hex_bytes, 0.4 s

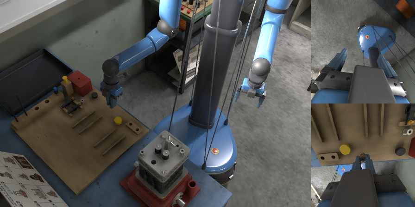R -187 1189 955, -7 99 -8, -79 -1 61, 16. L 454 1148 945, 0 100 0, -94 0 35, 94. Base. Camera 2040, 2 78 63, 100 -2 0

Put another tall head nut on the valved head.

96A43C57E83A8075CDE37800800800800800800000800800800
